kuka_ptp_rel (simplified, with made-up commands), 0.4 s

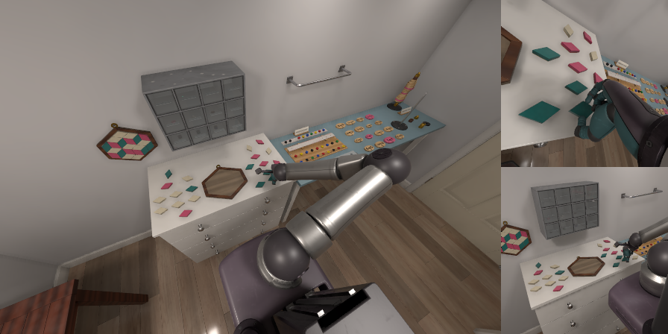R joints 80 70 55 119 43 -43 -84, 452 -224 21, -1 0 -100, 88 -48 -1, 17, tips 17 24 107, 17 68 108, 6 44 69, -10 40 62, -21 39 56. Torso joints 766. Base. Camera 10 120 796, 57 -26 -78, -42 -91 0

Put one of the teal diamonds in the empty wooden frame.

PTP_REL {A1 -7.69, A2 -2.56, A3 2.34, A4 1.35, A5 3.71, A6 2.38, A7 -5.11}
GRIP(2.0)
SET_middle({middle_x 0.0, middle_y 0.0, middle_z -1.3})
SET_ring({ring_x 0.0, ring_y 0.4, ring_z -1.4})
SET_little({little_x -0.1, little_y 1.0, little_z -0.7})
